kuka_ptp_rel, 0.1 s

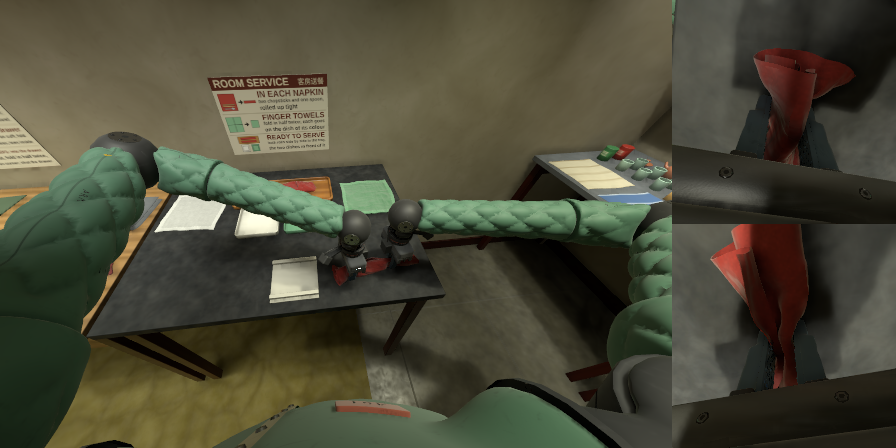R joints 68 61 -91 131 68 -82 -28, 536 -243 815, 0 0 -100, -99 -17 0, 17. L joints 88 17 -111 120 76 -72 25, 512 -103 815, 0 0 -100, 99 16 0, 25. Torso joints 672. Base. Head -7 46. Camera 142 -14 1432, 69 -8 -72, -12 -99 0

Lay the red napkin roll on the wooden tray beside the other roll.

R: PTP_REL {A1 0.03, A2 -0.14, A3 -0.04, A4 -0.04, A5 -0.03, A6 -0.24, A7 0.17}
R: GRIP(14.4)
L: PTP_REL {A1 -0.04, A2 0.04, A3 0.00, A4 -0.04, A5 -0.01, A6 0.06, A7 -0.09}
L: GRIP(21.7)
